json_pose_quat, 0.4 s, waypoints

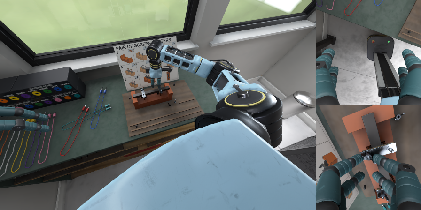R 487 -304 132, 0 0 -100, -81 59 0, 15, tips 19 -16 131, 19 15 131, -19 15 131, -19 -15 131. L 361 199 379, 0 0 -100, 0 -100 0, 112, tips 19 66 131, 19 -66 131, -19 -66 131, -19 66 131. Base. Head -36 58. Camera 109 -41 630, 42 -31 -85, -59 -81 0
{"right": {"position": [0.487, -0.304, 0.132], "rotation": [0.002, 0.452, -0.892, -0.001], "gripper": 0.015, "thumb": [0.019, -0.016, 0.131], "index": [0.019, 0.015, 0.131], "middle": [-0.019, 0.015, 0.131], "ring": [-0.019, -0.015, 0.131]}, "left": {"position": [0.361, 0.199, 0.379], "rotation": [0.000, 1.000, 0.000, -0.001], "gripper": 0.112, "thumb": [0.019, 0.066, 0.131], "index": [0.019, -0.066, 0.131], "middle": [-0.019, -0.066, 0.131], "ring": [-0.019, 0.066, 0.131]}, "base": [0.000, 0.000, 0.000], "head": [-0.632, 1.019]}

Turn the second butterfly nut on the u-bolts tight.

{"right": {"position": [0.493, -0.323, 0.132], "rotation": [0.000, -0.119, -0.993, 0.002], "gripper": 0.014, "thumb": [0.019, -0.015, 0.131]}}
